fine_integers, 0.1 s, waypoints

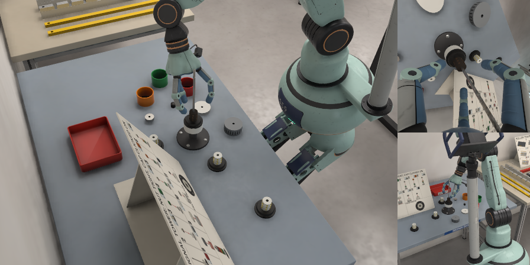R 426 45 921, -7 45 -89, -12 88 46, 76, tips 0 -47 147, 40 23 147, -40 23 147. Base. Camera 768 804 1712, -29 -61 -74, -91 41 2
42600,4541,92099,2112,-30134,-7257,7600,0,-4660,14686,3962,2303,14656,-3952,2271,14678,0,0,0

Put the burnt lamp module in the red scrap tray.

42600,4542,91699,2118,-30130,-7272,6192,0,-3460,14686,2962,1703,14656,-2951,1671,14678,13,-19,4
